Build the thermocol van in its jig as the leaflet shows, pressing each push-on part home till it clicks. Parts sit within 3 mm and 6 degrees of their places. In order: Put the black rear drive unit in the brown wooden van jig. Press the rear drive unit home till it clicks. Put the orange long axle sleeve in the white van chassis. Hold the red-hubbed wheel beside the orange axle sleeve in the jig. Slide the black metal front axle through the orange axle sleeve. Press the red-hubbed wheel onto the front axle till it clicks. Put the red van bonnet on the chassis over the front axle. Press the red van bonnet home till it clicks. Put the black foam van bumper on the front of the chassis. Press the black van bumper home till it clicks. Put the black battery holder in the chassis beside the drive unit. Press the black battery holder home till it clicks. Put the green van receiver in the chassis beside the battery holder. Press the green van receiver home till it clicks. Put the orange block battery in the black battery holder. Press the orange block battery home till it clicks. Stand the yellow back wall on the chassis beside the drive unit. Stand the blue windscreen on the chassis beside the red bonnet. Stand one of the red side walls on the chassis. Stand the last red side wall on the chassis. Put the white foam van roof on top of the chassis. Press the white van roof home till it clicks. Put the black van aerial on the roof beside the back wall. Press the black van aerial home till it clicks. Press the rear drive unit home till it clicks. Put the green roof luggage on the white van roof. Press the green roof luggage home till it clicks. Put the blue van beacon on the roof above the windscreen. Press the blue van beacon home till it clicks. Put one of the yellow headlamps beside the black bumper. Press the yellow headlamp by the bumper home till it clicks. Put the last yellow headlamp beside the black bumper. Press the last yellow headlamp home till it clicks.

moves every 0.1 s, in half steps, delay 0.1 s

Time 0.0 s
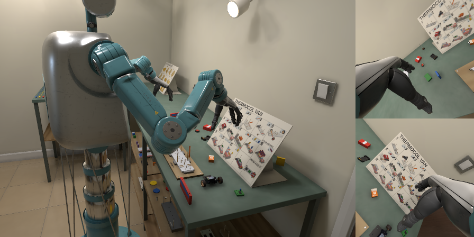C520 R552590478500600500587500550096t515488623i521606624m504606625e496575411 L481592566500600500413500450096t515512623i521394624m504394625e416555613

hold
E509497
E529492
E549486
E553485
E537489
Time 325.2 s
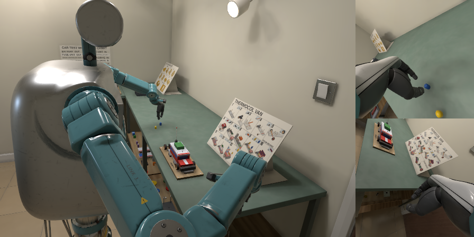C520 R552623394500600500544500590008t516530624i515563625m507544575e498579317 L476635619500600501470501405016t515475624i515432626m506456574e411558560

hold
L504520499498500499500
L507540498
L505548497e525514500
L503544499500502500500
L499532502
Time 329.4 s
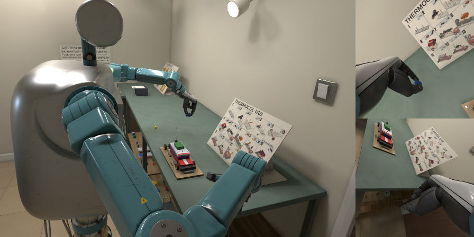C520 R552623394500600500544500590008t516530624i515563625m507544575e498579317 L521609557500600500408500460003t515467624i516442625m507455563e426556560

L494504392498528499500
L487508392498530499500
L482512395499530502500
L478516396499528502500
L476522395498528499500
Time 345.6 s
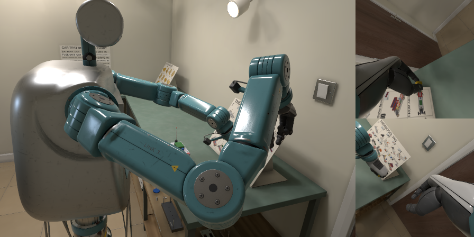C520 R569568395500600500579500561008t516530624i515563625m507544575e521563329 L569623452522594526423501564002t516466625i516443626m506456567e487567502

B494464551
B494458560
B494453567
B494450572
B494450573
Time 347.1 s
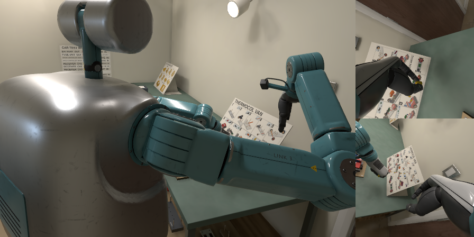C520 R584568424500600500535500594008t516530624i515563625m507544575e577563343 L554623473505594534401501514002t516466625i516443626m506456567e458567473

B496476530
B496470539
B496464546
B496458554
B495453561
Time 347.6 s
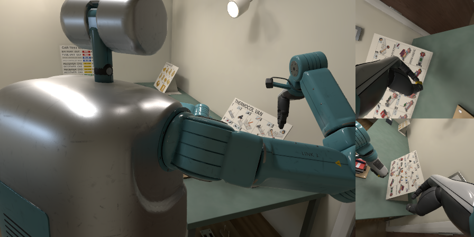C520 R587568433500600500521500598008t516530624i515563625m507544575e593563352 L550623476500594535400501499002t516466625i516443626m506456567e455567461

B495450566
B495446570
B495443574
B495441577
B495440579
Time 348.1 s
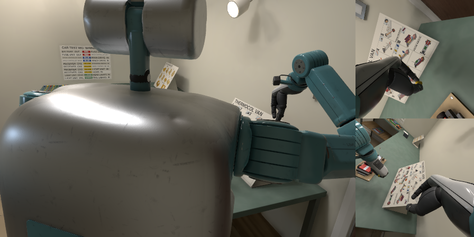C520 R589568450500600500490500600008t516530624i515563625m507544575e616563373 L541622481490594533405501469002t516466625i516443626m506456567e454567440

B495440579
B496440578
B496442576
B495444574
B495447570
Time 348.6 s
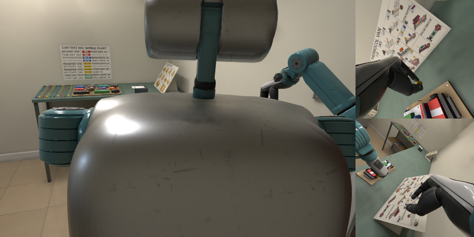C520 R585568468499600500461500592008t516530624i515563625m507544575e634563402 L530623483480594529418501442002t516466625i516443626m506456567e459567418

B495451564
B495455558
B496460552
B497466544
B497473536
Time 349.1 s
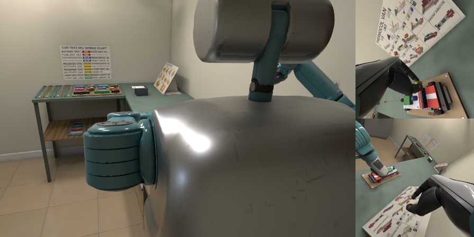C520 R580568479499600500445500583008t516530624i515563625m507544575e641563426 L523623483475594524431501428002t516466625i516443626m506456567e466567404

Lt499495498i501505498 B497480528
B498486519
B499493509
hold
hold
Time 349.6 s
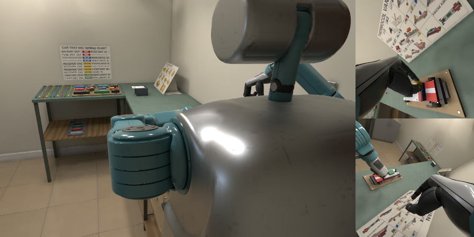C520 R578568482499600500440500580008t516530624i515563625m507544575e642563433 L521623482474594523435500424002t515466624i516443626m506456567e469567400

hold
hold
L503502499
L508508495t501494499
L515520488
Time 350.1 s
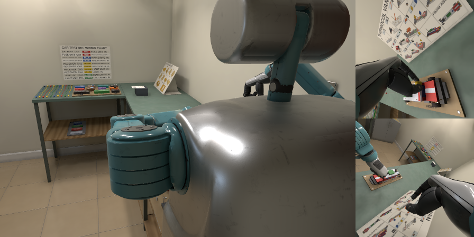C520 R578568482499600500440500580008t516530624i515563625m507544575e642563433 L521623482474594523435500424002t515466624i516443626m506456567e469568400

L515540488500502500500
L512556492
L505548498500502500500
L503532499
L500516500
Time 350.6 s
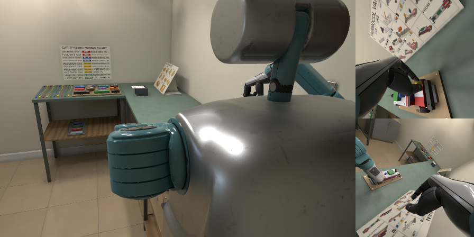C520 R578568482499600500440500580008t516530624i515563625m507544575e642563433 L524634480474594523434500425002t515466624i516443626m506456567e472574399

hold
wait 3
L498500499
L499500497502500501500
L499502497t502495499
L501506498
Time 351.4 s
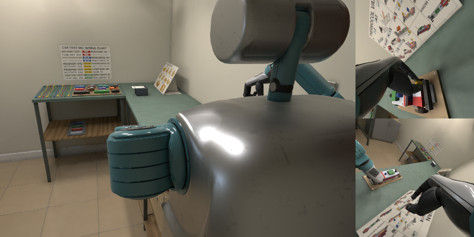C520 R578568482499600500440500580008t516530624i515563625m507544575e642563433 L523635480474594524434501425002t515466625i516443626m506456567e472574399

L500508500
L502508501
L500506500
L500506500
L500506500
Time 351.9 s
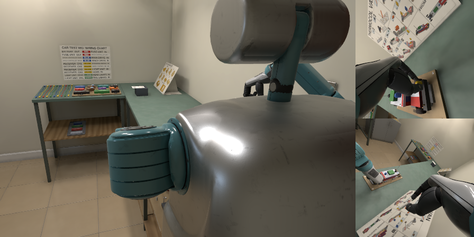C520 R578568482499600500440500580008t516530624i515563625m507544575e642563433 L523637480474594524434501425002t516466625i516443626m506456567e472575398

L500508500
L500508500
hold
hold
hold
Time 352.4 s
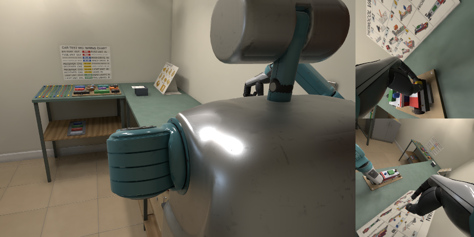C520 R578568482499600500440500580008t516530624i515563625m507544575e642563433 L523638480474594524434501425002t516466625i516443626m506456567e473576398

hold
Lt500496499i500503499
Lt500499500i500501500
Lt500501500i500499500
Lt500502500i500499500
Lt500502500i500498500
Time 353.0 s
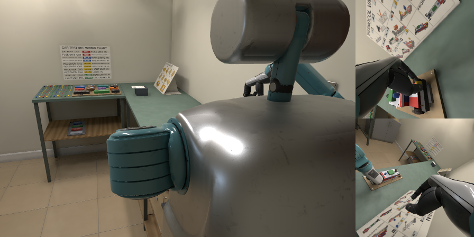C520 R578568482499600500440500580008t516530624i515563625m507544575e642563433 L523638480474594524434501425004t516467625i516441626m506456567e473576398

Lt501503500i500497500
Lt500505500i499493500m500500502
Lt500503500i499495500m500501503
Lm500502504
Lm500501504
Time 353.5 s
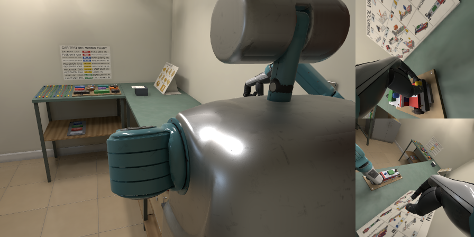C520 R578568482499600500440500580008t516530624i515563625m507544575e642563433 L523638480474594524434501425011t516472625i515436626m506456570e473576398

Lm500500502
Lm500500502
Lm500499502
Li500500499
L500496500
L500482500
L499470502498500499500
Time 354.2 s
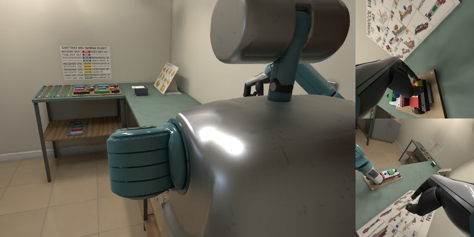C520 R578568482499600500440500580008t516530624i515563625m507544575e642563433 L523636480474594524434501425011t516472625i515436625m507456574e472575398

L500468504493500491500
L502472507485500484500
L503480514480500480500
L506488517479500477500
L506500519479500475500
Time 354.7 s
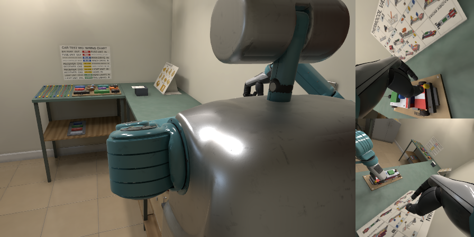C520 R578568482499600500440500580008t516530624i515563625m507544575e642563433 L525630482488599510434500424011t516472625i515436625m507456574e475572400

L505510515480500478500
L504520508487500484500
L501520503495500492500e525498503
L499512502e510496502
Le502498501
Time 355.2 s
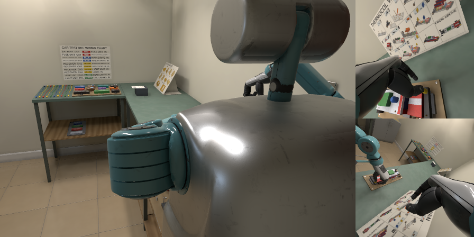C520 R578568482499600500440500580008t516530624i515563625m507544575e642563433 L526634484500600500434500425011t516472625i515436625m507456574e484572401

Lt499499499
hold
hold
hold
hold
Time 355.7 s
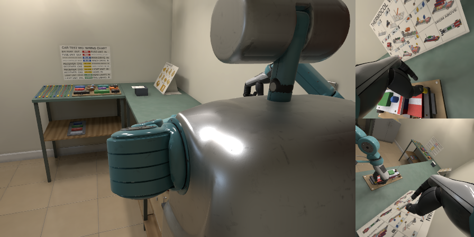C520 R578568482499600500440500580008t516530624i515563625m507544575e642563433 L526634484500600500434500425011t515471624i515436625m507456574e484572401

L500506500
L500512500
L500516500
L498520499
L498522499t499499501
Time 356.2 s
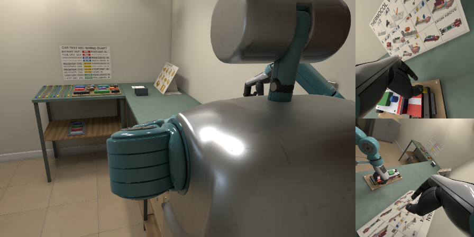C520 R578568481499600500440500580008t516530624i515563625m507544575e642563433 L526635484500600500434500425011t515471624i515436625m507456574e485572401

L498524499
L498526499
hold
hold
hold
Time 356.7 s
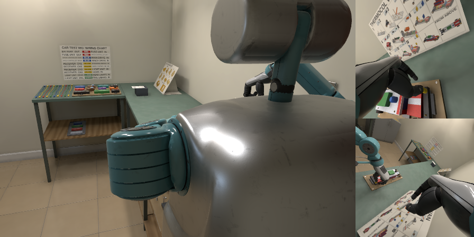C520 R578568481499600500440500580008t516530624i515563625m507544575e642563433 L526635484499600500434499425011t515472624i515436625m507456574e486572402

Lt500499500
hold
hold
L496528499
hold
hold
hold
Lt501498501
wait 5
Re483516506 Lt500499500
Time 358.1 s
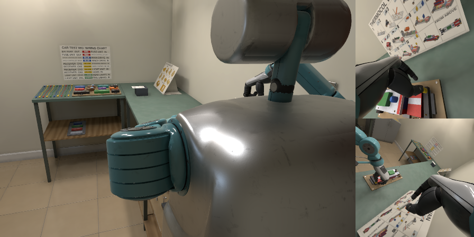C520 R578568481499600500440500580008t516530624i515563625m507544575e642563433 L526634484499600500434499425010t515471625i515436625m507456574e486572402

Re469536510
Re460542511
Re458538510
Re463530508 Lt501499499
Lt500499499
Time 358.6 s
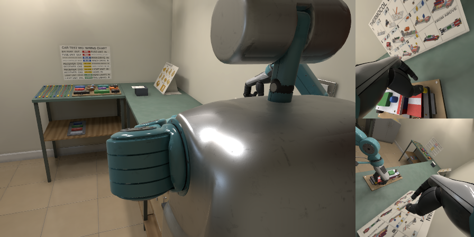C520 R578568481499600500440499580008t516530624i515563625m507544575e633573435 L526634484499600500434499425010t515471625i515436625m507456574e486572402

hold
hold
hold
R499506502i500501500 L496522499t500499501
R504522489500498504500t500496500i500504500e534510478 L496498499
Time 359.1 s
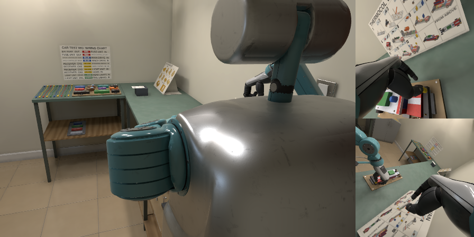C520 R578568481499600500440500580008t516530624i515564625m507544575e633573435 L526635484499600500434499425010t515471624i515436625m507456574e486572402

R510544472502496511500e559526456 L492470497
R515562452505496517500e567548435 L475452480503498499500
R518572440503494520500e560568418 L453448459503494499500t500501500
R519576437503494520500e555572403 L435462444501492498500
R524578436504494518500e549570390 L429474438499494497500
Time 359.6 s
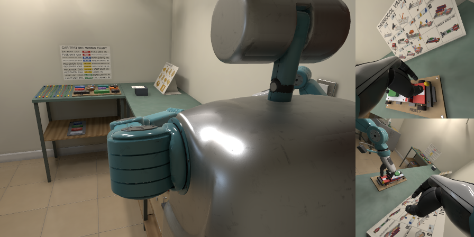C520 R581586467483598504437486576014t515526624i515567625m507544575e648587416 L515624475500600501438501422010t515471624i515436625m507456574e463569398

R531580435502494518500e538568380 L428484435498494499500
R535582434501494515500e521568369 L424486434498492499500
R545578436500496511500e507560364 L421490432498492499500
R555572437499498508500 L421492432498492499500
R570558443497500501500 L423494431498492499500
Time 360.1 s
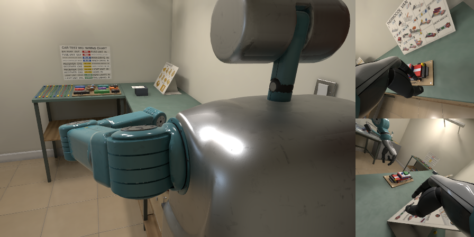C520 R591604451471595505437476574014t515526624i515567625m507544575e653603381 L496621459500600501443501418011t515471624i515436625m507456574e438568382

R584544452494502493500 L423496431498494499500
R593526466493506485500 L421498432498494499500
R599512481491510478500 L420498434498492499500
R599502503493512472500 L422500433498492499500
R597500525495512468500 L422502433498492499500e458480416
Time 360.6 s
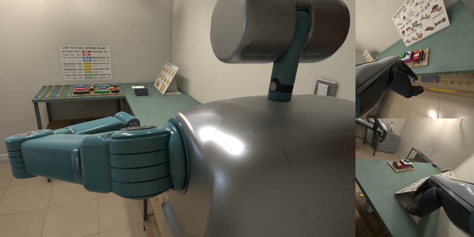C520 R616610444485599503440488579014t515526624i515567625m507544575e657599365 L475620441501600501448501414011t515471624i515436625m507456574e422566360

R581506553500510466500 L422504433498492499500
R558516575507508469500 L422506435500492500500
R537526586512506474500 L424510434500494500500
R518530590514504480500 L424512434498494499500
R503534595514502484500 L437512445498494499500
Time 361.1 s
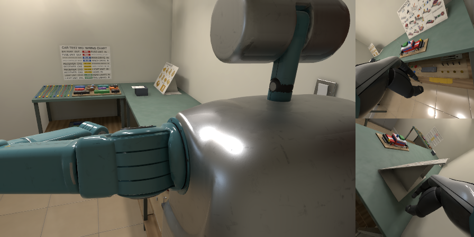C520 R632614463510599509443498582014t515526624i515567625m507544575e663593377 L454622423501600501454501411011t515471624i515436625m507456574e415561337

R496538599513500488500 L454512462500494500500
R490542596512500490500e484500567 L473512480
R485542593510498491500e475506568 L490506492
R481540587
R478538583505498498500
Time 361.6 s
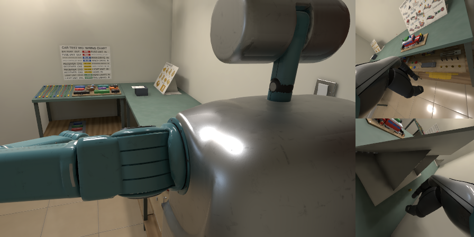C520 R630625488519597517443497582014t515526624i515567625m507544575e659592395 L448624418501600501457501410011t515471624i515436625m507456574e414559330

R475538580503496499500
R473538578
R470540581500496500500
R468542582499494502500
R472536571
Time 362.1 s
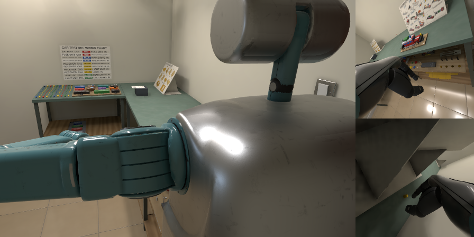C520 R623635509518597518440497580014t515526624i515567625m507544575e644594413 L448624418501600501457501410011t515471624i515436625m507456574e414559330

R478526549499496502500
R486512527
R494504511
hold
hold
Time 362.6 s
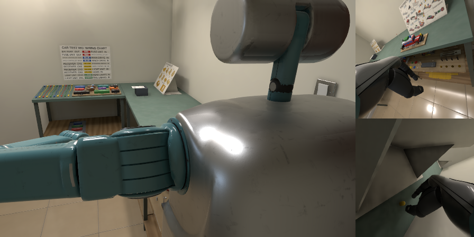C520 R620639516517597518438496579014t515526624i515567625m507544575e638593420 L448624418501600501457501410011t515471624i515436625m507456574e414559330

hold
R500512500
R500526500
R498532499
R500530500
R501524498
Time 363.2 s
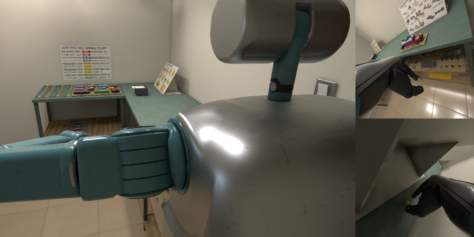C520 R620644516517597518438496579014t515526624i515567625m507544575e636594420 L448624418501600501457501410011t515471624i515436625m507456574e414559330

R500518500500502500500
R500510500
R500504500
hold
hold
hold
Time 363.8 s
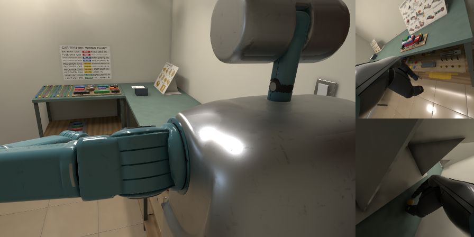C520 R620647516517597517439497579014t515526624i515567625m507544575e635595419 L448624418501600501457501410011t515471624i515436625m507456574e414559330

Rt500506500i500495500
hold
Ri500495500
Rt500505500i500495500
Rt500505500i500495500
Ri501495500
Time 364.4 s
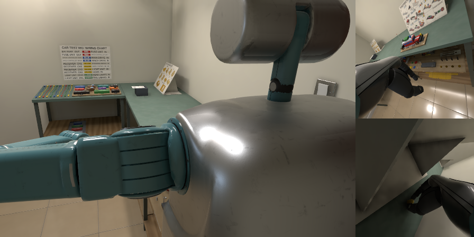C520 R620647516517597517439497579003t515534625i516560626m507544575e635595419 L448624418501600501457501410011t515471624i515436625m507456574e414559330

Rt500505500i501494500
Rt500503499i500497499
Rt501507497i501493497m500500497
Rt501510496i501491496
R500494500m500500497
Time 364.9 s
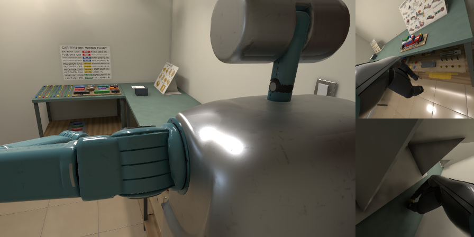C520 R620647516517597517439497579001t515535624i516558625m507544572e635595419 L448624418501600501457501410011t515471624i515436625m507456574e414559330

R500482500t501507498i501494498m500500497
R505466487t501504499i501496499m500500497
R511452464503502503500m500500497
R517456438507504509500m500500497
R520472416510504514500t500506499i500494498e568516408
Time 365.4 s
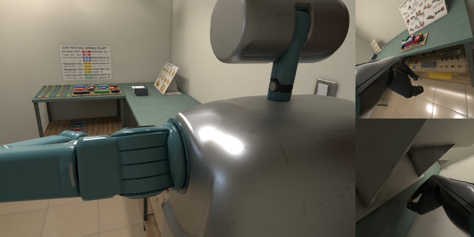C520 R622638509515597520440493580001t515535624i516559626m507544568e645595411 L448624418501600501457501410011t515471624i515436625m507456574e414559330

R519486407510504514500i501493498m500500497
R516494406508502514500t500508498i501492498
R511496408506500513500t501509497i502491497m500500497
R503494410504498512500t501510497i501491497
R495492409501494509500m500501498
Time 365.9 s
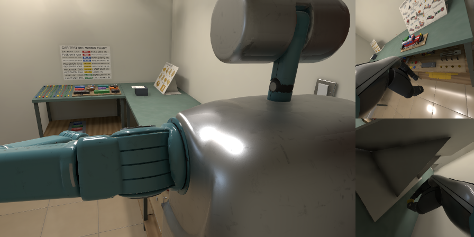C520 R625636484504596527443480579001t515535624i516558625m507544565e657598385 L448624418501600501457501410011t515471624i515436625m507456574e414559330

R488490404499490508500m500501498
R479486401497488509500e512496415
R472484402497484508500
R462484407497480508500
R455484409499478508500
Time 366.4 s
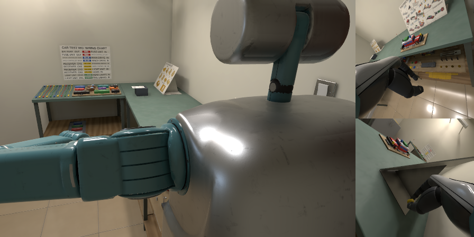C520 R616631456492596526433476570001t515535624i516558625m507545563e661595363 L448624418501600501457501410011t515471624i515436625m507456574e414559330

R441486417500476506500
R426488430501474503500
R412494455501470498500
R402500483500468494500
R395502508501470492500e488528591
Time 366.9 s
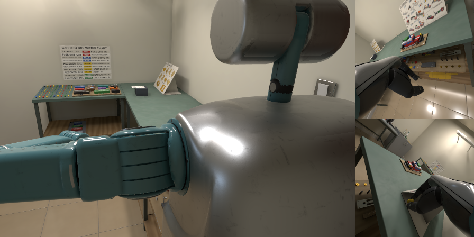C520 R596629444487596524418476553001t515535624i516558625m507545563e661595361 L448624418501600501457501410011t515471624i515436625m507456574e414559330

R395504525500472489500e474536612
R398502535500474487500e459534621
R399500542502476488500e441534619
R399498544502480488500e426534609
R399494544502482490500e412530600
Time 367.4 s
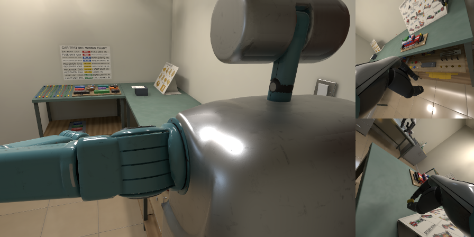C520 R569630453494597523406486533001t515535624i516558625m507545563e648604391 L448624418501600501457501410011t515471624i515436625m507456574e414559330

R399490544501482492500e405524591
R399486542503484492500
R400484540503488492500
R399482537502488494500
R398482535501490496500
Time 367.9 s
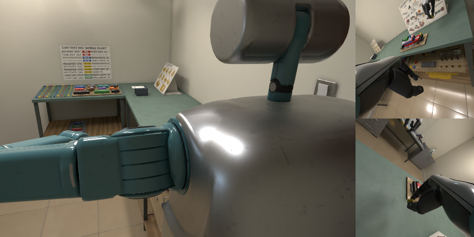C520 R542627464498597523402493519001t515535624i516558625m507545563e622607413 L448624418501600501457501410011t515471624i515436625m507456574e414559330

R398482533501492496500
R398490533501492496500
R398504533501494496500
R413524528
R437546520502498501500e453488506
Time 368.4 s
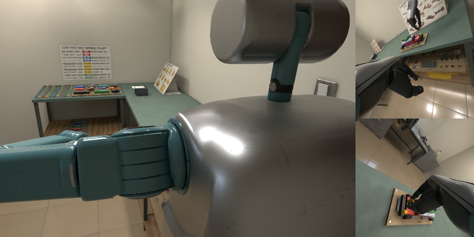C520 R516626473501597524401498513001t515535624i516558625m507545563e597601424 L448624418501600501457501410011t515471624i515436625m507456574e414559330

R464552512e482494504
R485540507
R494522504
Rt502507498i501494498
Rt502504499i501496499m500499502
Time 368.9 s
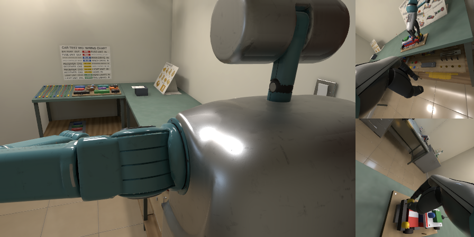C520 R511635475500597524401497513002t515535624i516558625m507545563e593601424 L448624418501600501457501410011t515471624i515436625m507456574e414559330

R503502499m500499503
Rt501504499m500499503
Rt500504499m500499503
hold
hold
